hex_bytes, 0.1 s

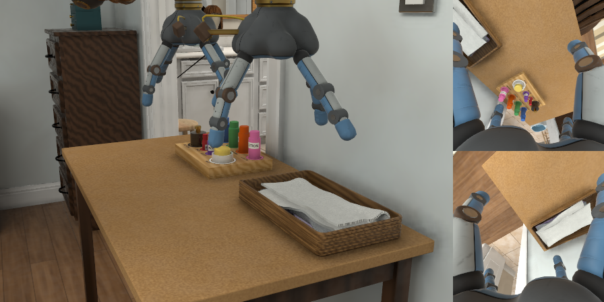R 72 176 772, 0 100 1, 79 -1 61, 195, tips 0 -110 179, 145 0 157, 0 110 179, -146 0 157. L -80 180 1118, 0 100 1, -79 1 -62, 195, tips 0 110 179, 146 0 157, 0 -110 179, -146 0 158. Base. Camera 408, 0 27 96, 100 0 0

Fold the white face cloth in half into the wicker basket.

81E7987E18008008000008008008008008008008008008008008008007A985D7E7800800800000800800800800800800800800800800800800800800800
